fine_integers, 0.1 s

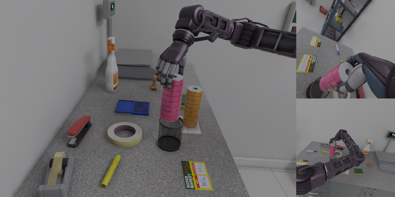R 528 -184 246, 1 0 -100, 54 84 1, 57, tips 13 6 105, 18 75 105, 3 75 105, -10 70 103, -24 70 91. Camera 594 453 499, 1 -90 -44, -100 -4 5
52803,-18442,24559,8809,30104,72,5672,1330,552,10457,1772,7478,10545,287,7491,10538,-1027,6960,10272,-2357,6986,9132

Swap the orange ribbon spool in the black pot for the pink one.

51748,-19826,24108,8806,30155,34,4174,1397,2412,10349,1686,6459,10533,395,6785,10488,-1013,6817,10262,-2346,6997,9204
